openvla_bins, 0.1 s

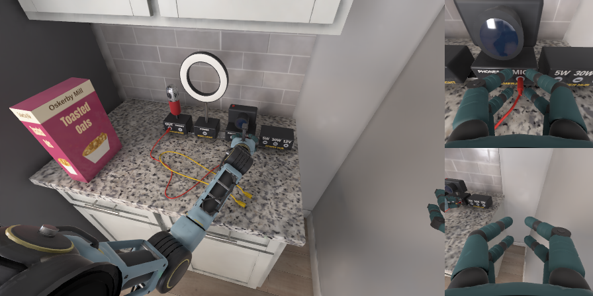R 447 108 370, 10 -41 91, 99 0 -11, 18, tips 19 -17 131, 19 17 131, -19 17 131, -19 -17 131. L 92 -33 757, 20 -32 93, 98 15 -16, 18, tips 18 18 131, 19 -17 131, -19 -17 131, -19 17 131. Base. Camera 554, 0 -73 -68

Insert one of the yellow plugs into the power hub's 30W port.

128 128 128 128 128 128 41 128 128 128 128 128 128 128 128 128 128 128 128 127 128 119 128 128 128 42 128 128 128 128 128 128 128 128 128 128 128 128 128 128 128
